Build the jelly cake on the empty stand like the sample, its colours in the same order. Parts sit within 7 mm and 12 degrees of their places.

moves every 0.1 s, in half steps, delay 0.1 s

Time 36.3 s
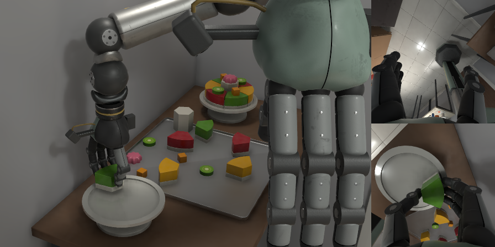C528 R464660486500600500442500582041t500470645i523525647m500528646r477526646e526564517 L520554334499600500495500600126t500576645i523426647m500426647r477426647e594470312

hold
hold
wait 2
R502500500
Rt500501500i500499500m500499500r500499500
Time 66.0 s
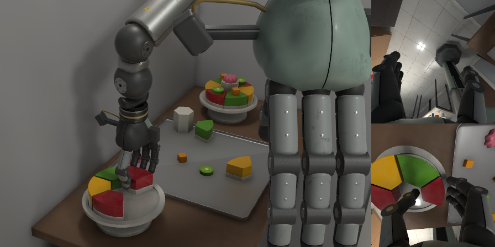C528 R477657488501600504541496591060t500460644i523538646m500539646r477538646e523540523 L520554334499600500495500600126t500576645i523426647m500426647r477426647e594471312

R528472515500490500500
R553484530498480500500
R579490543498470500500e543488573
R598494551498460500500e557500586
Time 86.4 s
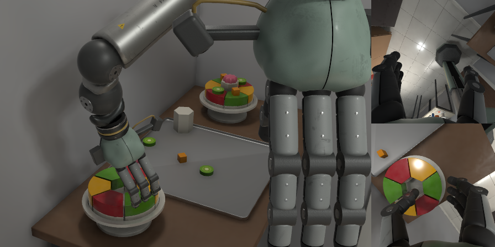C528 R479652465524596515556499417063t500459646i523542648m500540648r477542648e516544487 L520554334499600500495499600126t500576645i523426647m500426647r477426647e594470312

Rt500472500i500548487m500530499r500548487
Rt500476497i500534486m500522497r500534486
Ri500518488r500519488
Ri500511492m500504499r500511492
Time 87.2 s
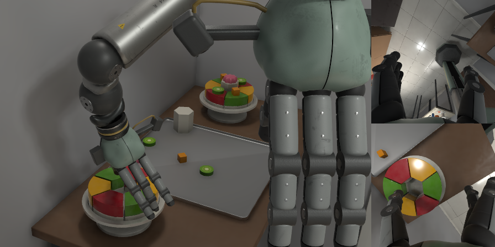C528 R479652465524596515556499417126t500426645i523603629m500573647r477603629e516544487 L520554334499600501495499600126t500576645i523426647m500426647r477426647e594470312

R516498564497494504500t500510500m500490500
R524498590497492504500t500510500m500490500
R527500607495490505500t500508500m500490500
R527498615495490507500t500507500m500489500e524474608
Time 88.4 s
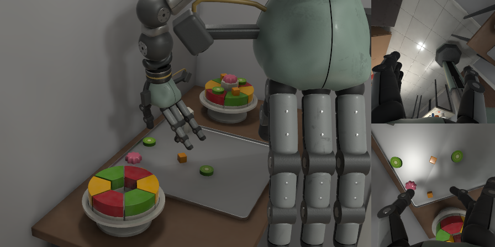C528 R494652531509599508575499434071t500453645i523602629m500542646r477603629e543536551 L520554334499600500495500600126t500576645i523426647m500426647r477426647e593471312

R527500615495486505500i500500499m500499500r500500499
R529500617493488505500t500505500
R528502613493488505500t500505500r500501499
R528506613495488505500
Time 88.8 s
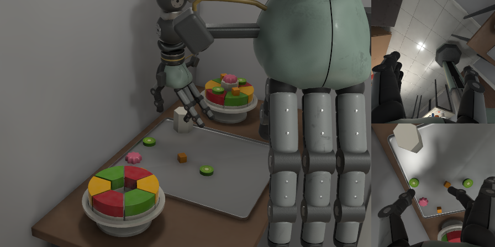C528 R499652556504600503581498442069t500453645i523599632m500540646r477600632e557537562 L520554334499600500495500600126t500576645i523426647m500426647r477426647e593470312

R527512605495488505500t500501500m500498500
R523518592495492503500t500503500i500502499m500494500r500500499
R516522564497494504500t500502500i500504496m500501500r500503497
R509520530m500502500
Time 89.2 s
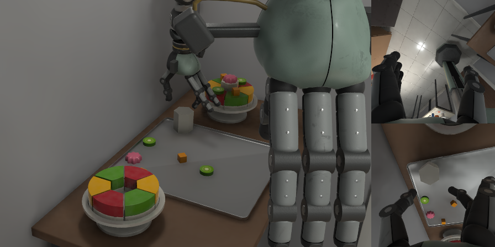C528 R504656578501600499586498448063t500456645i523599632m500538646r477599633e562540564 L520554335499600500495500600126t500576645i523426647m500426647r477426647e593470312

R506512511r500503498
Rr500503498
Rr500503497
hold
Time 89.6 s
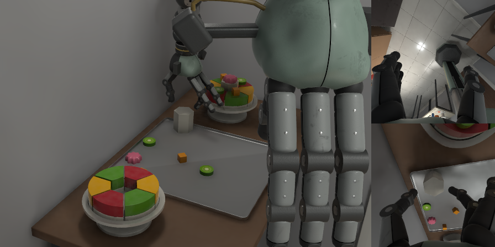C528 R504659580500600499586499449065t500457645i523602629m500540646r477601631e562541564 L520554335499600500495500600126t500576645i523426647m500426647r477426647e593470312

Rr500502498
Rr500504497
R501496496
Rr500502498
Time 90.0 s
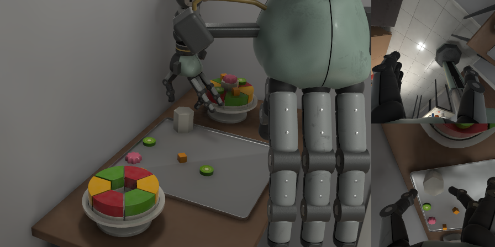C528 R504659580500600499586499449065t500457645i523602629m500540646r477602630e562541564 L520554335499600500495500600126t500576645i523426647m500426647r477426647e593470312

R501498496
hold
hold
hold
R503510496t500503500m500496500
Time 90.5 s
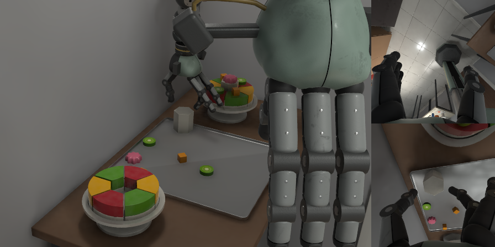C528 R504659580500600499586499449065t500457645i523602629m500540646r477603629e562541564 L520554335499600500495500600126t500576645i523426647m500426647r477426647e593470312

R503524496t500505500m500495500
R503530496m500495500
R502526498t500505500m500495500
R502520498t500505500m500495500
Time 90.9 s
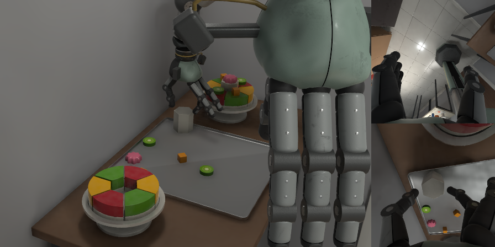C528 R504664579500600499586499449057t500461645i523602629m500536646r477603629e559544563 L520554335499600500495500600126t500576645i523426647m500426647r477426647e593470312

R502512498t500505500m500495500
Rt500505500m500495500
Rt500505500m500495500
Rt500505500m500501500
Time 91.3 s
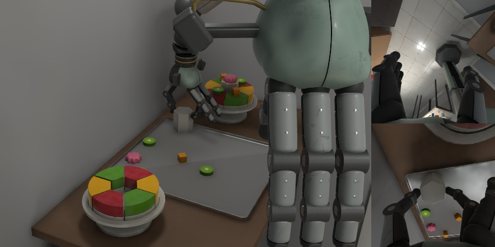C528 R504667579500600499586499449047t500466645i523602629m500531647r477603629e559545562 L520554335499600500495500600126t500576645i523426647m500426647r477426647e593470312

Rt500503499i500499501m500496499r500499501
Rt500504499i500497503m500493499r500494505
R502496498i500495504m500491499
R502488498t500504499i500494505r500494505
R503472496i500494505r500494505
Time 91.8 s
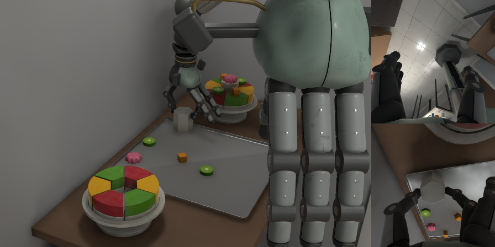C528 R504666579500600499586499449045t500467645i523599632m500530647r477598633e559545562 L520554335499600500495500600126t500576645i523426647m500426647r477426647e593470312

R499446486i500494504m500494499r500494505
R493422472500502502500i500493505r500496503
R484414446500506500500i500493504r500499500
R478418421500508500500t500505499m500494498r500501499
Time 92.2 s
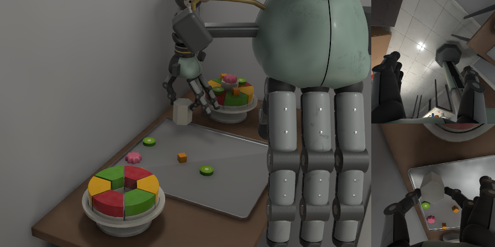C528 R503654575500600499585500448043t500468645i523592637m500529647r477592638e564538566 L520554335499600500495500600126t500576645i523426647m500426647r477426647e593470312

R472438401500510500500
R466456390500512500500
R463474383500514498500
R465486384498514498500
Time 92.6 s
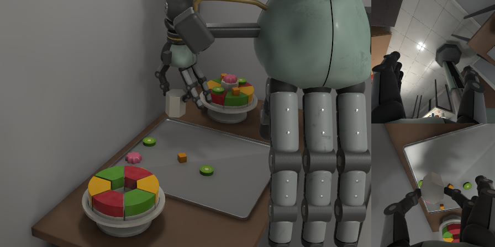C528 R497643557499600499582500442042t500468645i523588639m500528646r477590639e562535565 L520554335499600500495500600126t500576645i523426647m500426647r477426647e593470312

R465494384498514500500e438500462
R465496382500516500500e436500453
R467494384500516500500e432502449
R467496382500516500500
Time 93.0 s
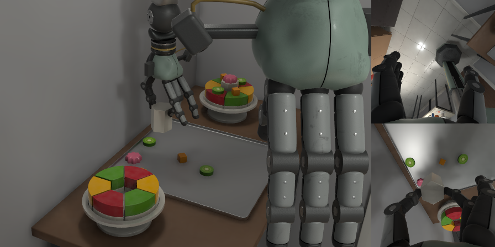C528 R488641528501600500574499432042t500468645i523588639m500528646r477590639e546536554 L520554335499600500495500600126t500576645i523426647m500426647r477426647e593470312

R465498382500514502500
R465498384498514500500
R465498382498514500500
R467498386500514502500
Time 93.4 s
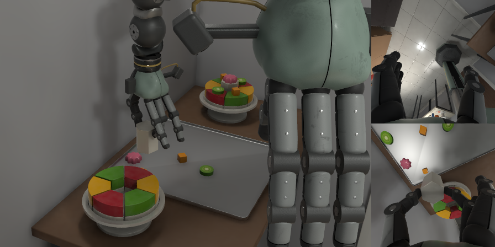C528 R481641506501600499567499425041t500469645i523588639m500528646r477590639e536537543 L520554334499600500495500600126t500576645i523426647m500426647r477426647e593470312

R468498390500512502500e446508417
R470496401500510500500e455504416
R481498429500508500500e466508434
R490502457e480510457
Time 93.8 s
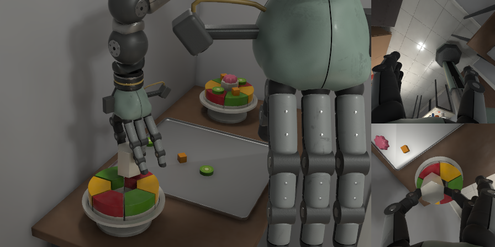C528 R473641480501600499559499419041t500469645i523588639m500528646r477590639e523540523 L520554334499600500495500600126t500576645i523426647m500426647r477426647e594470312

R497502485e492504480
hold
R502498502
hold
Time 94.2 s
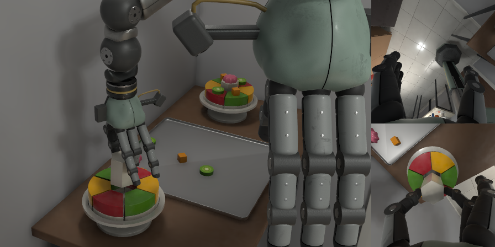C528 R472642476501600499558499418041t500469645i523588639m500528646r477590639e522540521 L520554334499600500495500600126t500576645i523426647m500426647r477426647e594470312

R502500500
R504506501498500502500
R504516501495498503500
R504532503
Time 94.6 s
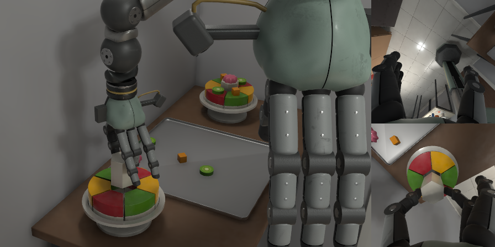C528 R472643476500600498558499418041t500469645i523588639m500528646r477590639e522541521 L520554334499600500495499600126t500576645i523426647m500426647r477426647e593470312

R504542503
R502540500
R502530500
R502518500
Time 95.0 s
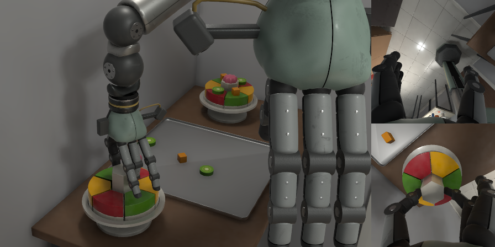C528 R472651476500600497558498419041t500469645i523588639m500528646r477590639e523545521 L520554334499600500495500600126t500576645i523426647m500426647r477426647e593470312

R502510500
hold
hold
R504498501
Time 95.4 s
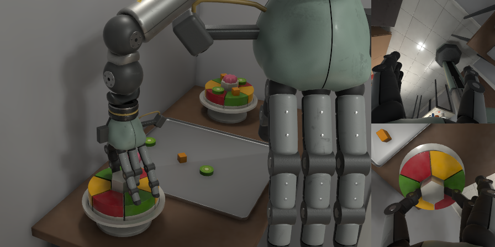C528 R472654476499600497559498419041t500469645i523588639m500528646r477590639e523547520 L520554334499600500495500600126t500576645i523426647m500426647r477426647e594470312

hold
Rt500503500m500496500r500503498
R502498500t500501500m500499500r500501499
R502500500t500499500m500501500r500501500
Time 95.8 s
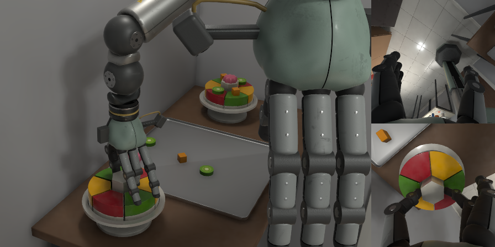C528 R472654476499600497558498419041t500469645i523588639m500528646r477591639e523547520 L520554334499600500495500600126t500576645i523426647m500426647r477426647e593470312

Rr500499501
Rt500499500m500501500
Rt500499500
Rt500497500m500503500
R502496502t500492500i500505497m500507500r500504497
R502490502t500491500i500508495m500509500r500508494
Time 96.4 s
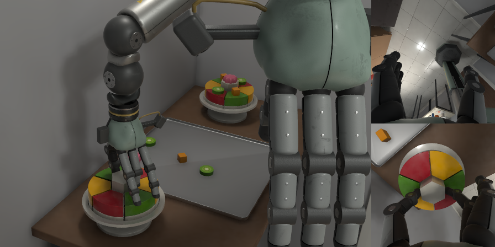C528 R472654476499600497558498419047t500466645i523588639m500531646r477590639e523547520 L520554334499600500495500600126t500576645i523426647m500426647r477426647e593470312

R502474502t500495500i500509494m500506500
R504462503i500508494m500502500r500507494
R513466508i500507495r500505495
R526480523500498500500t500501500i500505496
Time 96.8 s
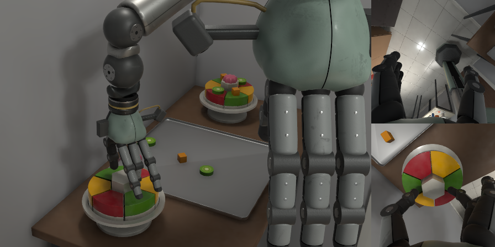C528 R472650476499600497559498419061t500460645i523596634m500538646r477598633e523545522 L520554334499600500495500600126t500576645i523426647m500426647r477426647e593470312

R544486545500494500500i500503497
R563488565500492500500r500507494
R577492578500492498500i500502499
R584496583500490498500r500504496e560484582
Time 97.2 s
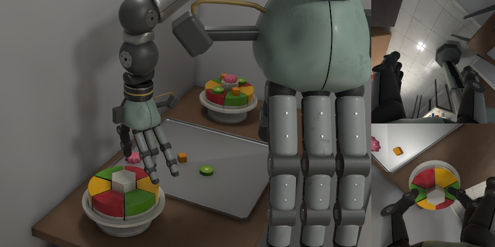C528 R483646487499600497562498422060t500460645i523601630m500538646r477600632e532542538 L520554334499600501495499600126t500576645i523426647m500426647r477426647e593470312

R586498585502488498500
R583500581502488500500
R584510581502488498500
R584522581500488498500
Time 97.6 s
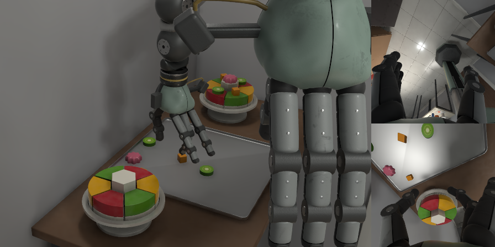C528 R501646505499600498569499427060t500460645i523603629m500538646r477602629e548540555 L520554334499600500495499600126t500576645i523426647m500426647r477426647e593470312

R576542573500490500500r500501500
R567560566502492500500
R550574548502494498500
R533582533e502524498
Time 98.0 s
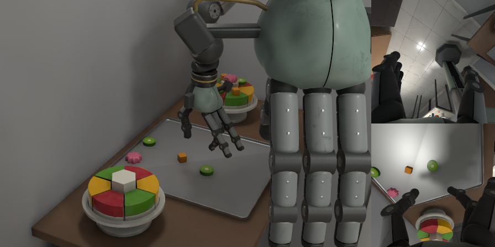C528 R515655519500600499573499432060t500460645i523603629m500538646r477603629e559542563 L520554334499600500495500600126t500576645i523426647m500426647r477426647e593470312

R517568515500498500500e489518492
R506542503e491518492
R504518499e493508495
R504504499e494500497
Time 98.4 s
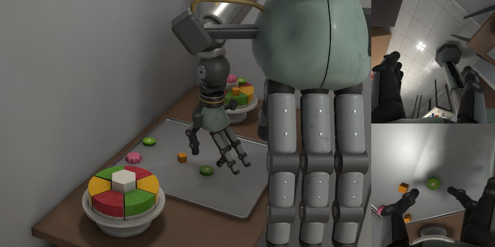C528 R519670524500600499575499433060t500460645i523603629m500538646r477603629e559547562 L520554334499600500495500600126t500576645i523426647m500426647r477426647e593470312

Re498498500
hold
R500500500t500502500m500498500
R500508500t500505500m500495500
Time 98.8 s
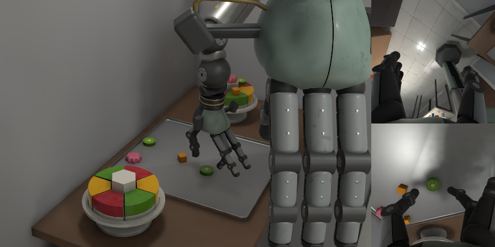C528 R520670524500600499575499433060t500460645i523603629m500538646r477603629e559547562 L520554334499600500495500600126t500576645i523426647m500426647r477426647e593470312

R502516498
R502518500t500505500m500495500
R502518500t500505500m500495500
R502516498t500505500m500495500
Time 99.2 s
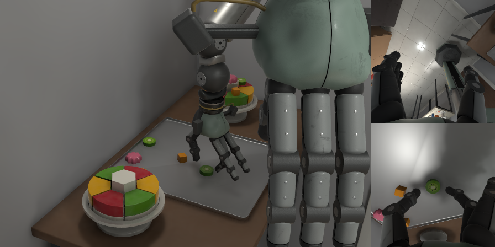C528 R519673524500600499574499433051t500464645i523603629m500534647r477603629e558548561 L520554334499600500495500600126t500576645i523426647m500426647r477426647e593470312

R502514498t500505500m500495500
R502510500t500505500m500495500
R502506500t500505500m500495500
Rt500505500m500495500
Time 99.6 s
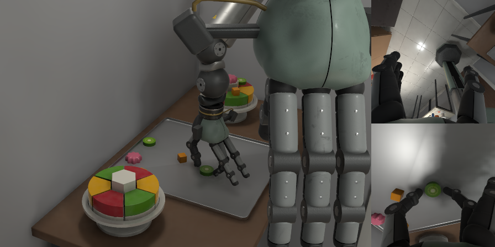C528 R520677524500600499574499433039t500470645i523603629m500527647r477603629e556550560 L520554334499600500495500600126t500576645i523426647m500426647r477426647e593470312

Rt500505500m500495500
Rt500505500m500495500
Rt500502499m500497499
Ri500497502m500497499r500497502
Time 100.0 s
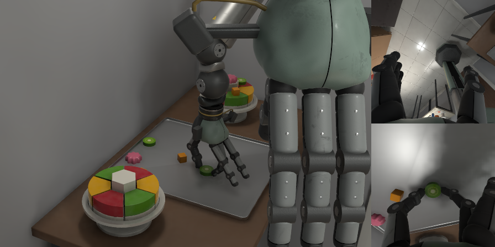C528 R519677524500600499574499433032t500474645i523603629m500524647r477603629e556550560 L520554334499600500495500600126t500576645i523426647m500426647r477426647e593470312

R502496500i500496503r500496503
R502484498i500495504r500495504
R500466498t500503500i500496503m500497499r500496503
R495438493
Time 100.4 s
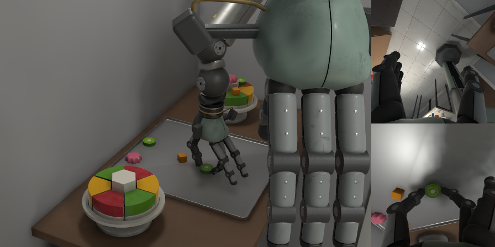C528 R519675524500600499575499433032t500474645i523598632m500523647r477598632e557549560 L520554334499600500495500600126t500576645i523426647m500426647r477426647e593470312

R484412487i500497502r500497502
R469402472
R449404456
R432428440e436474462
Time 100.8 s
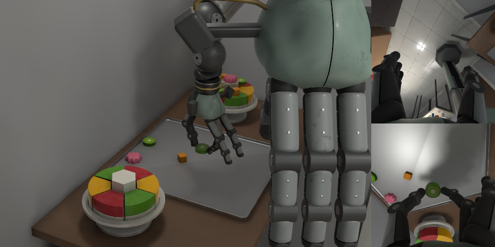C528 R514656519500600499575500433031t500474645i523595635m500523646r477595635e559543562 L520554335499600500495500600126t500576645i523426647m500426647r477426647e593470312

R414452427
R407476419
R408494418
R413506423
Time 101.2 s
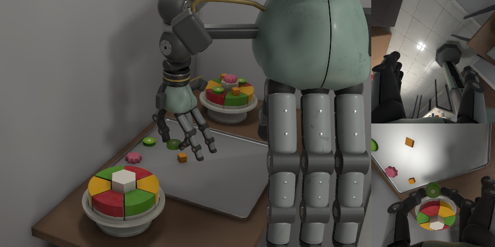C528 R496648504501600499575499433030t500475645i523595635m500523646r477595635e543540551 L520554334499600500495500600126t500576645i523426647m500426647r477426647e593471312

R420512430
R437520443
R462522464
R483520485
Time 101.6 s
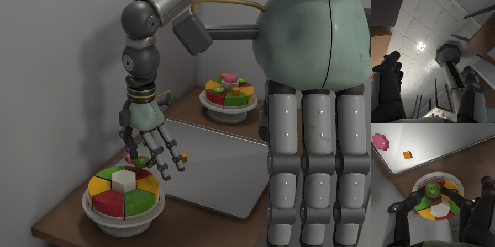C528 R480652490501600499574499433030t500475645i523595635m500523646r477595635e529543533 L520554334499600500495500600126t500576645i523426647m500426647r477426647e594471312

R493516497
hold
R502502500
hold
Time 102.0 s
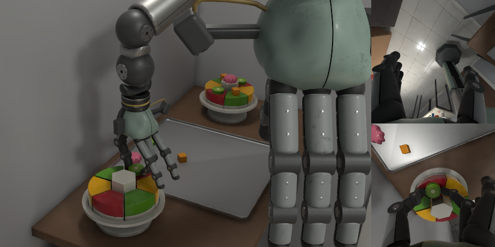C528 R478655488501600499575499433030t500475645i523595635m500523646r477595635e527546529 L520554334499600500495500600126t500576645i523426647m500426647r477426647e594471312

hold
hold
R504498503
R503498505
hold
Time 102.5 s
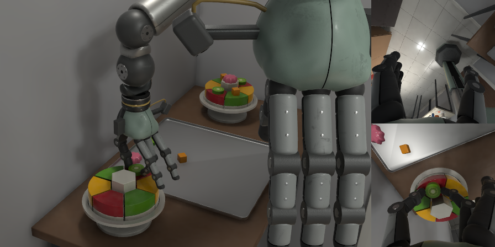C528 R478655488500600499575499433030t500475645i523595635m500523646r477595635e527546530 L520554334499600500495500600126t500576645i523426647m500426647r477426647e594471312

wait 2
R502500500t500501500m500498500
Rt500499500m500500501
Rm500501500
Rt500499500
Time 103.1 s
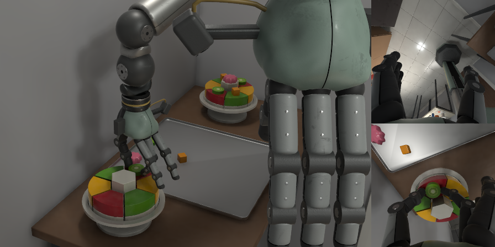C528 R478655489500600499575499433031t500474645i523595635m500524647r477595635e527546530 L520554334499600500495500600126t500576645i523426647m500426647r477426647e594471312

Rt500499500m500501499
Rt500498500m500502500
R502484500t500495500i500501500m500505500r500501500
R504472503t500494500i500504497m500506500r500504497
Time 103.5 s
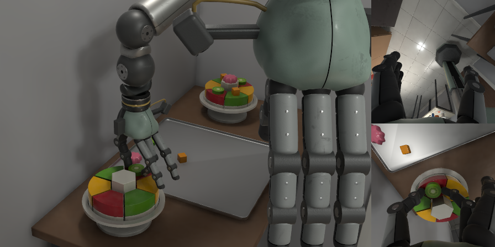C528 R478655489500600499575499433034t500473645i523595635m500525646r477595635e527546530 L520554334499600500495500600126t500576645i523426647m500426647r477426647e594471312

R510472512500494500500i500505496r500505496
R518478526500486500500i500505496r500505496e512478523
R531484553500468500500i500504497r500504497e525476541
R543490575500452500500e536478556
